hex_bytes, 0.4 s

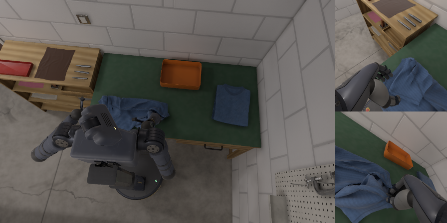R -95 1404 469, 0 100 0, 40 0 92, 0, tips 14 40 124, 21 49 125, 3 48 126, -12 47 122, -27 49 110. L -528 1399 542, 59 78 22, 78 -49 -39, 56, tips 15 -11 125, 21 -82 126, 4 -82 125, -13 -82 122, -27 -84 109. Base. Camera 2361, 0 93 36, 100 0 0

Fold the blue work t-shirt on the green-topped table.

800800800800800800FFF800800800800800800800800800800800800800800800A0380975F8D362CA906BC800800800800800800800800800800800800800800800800800800
